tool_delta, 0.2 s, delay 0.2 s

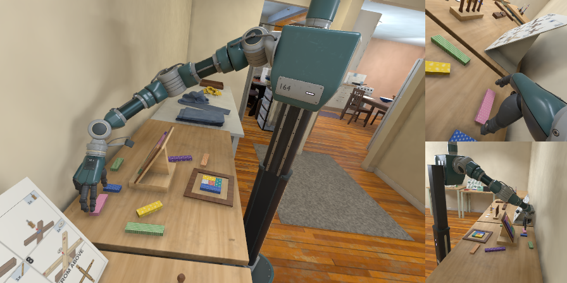R -313 525 520, 1 100 2, 5 2 -100, 96, tips 15 -11 123, 23 103 125, 6 105 126, -10 40 66, -21 39 60. Base. Camera 577, 7 44 89, 99 -16 0

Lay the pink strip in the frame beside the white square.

R500500515499499494499t500501500i500503499m500499499r500499499l501500500 B500500500
